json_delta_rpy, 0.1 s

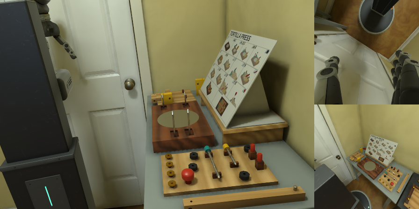R 392 -2 293, -1 0 -100, -37 93 0, 152, tips 0 -92 176, 30 90 178, 0 90 178, -30 90 178. Base. Camera -875 -299 461, 92 -13 -36, -18 -98 -11

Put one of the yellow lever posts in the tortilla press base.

{"base": {"forward": 1.2, "left": 0.0, "turn_left": 0.0}}
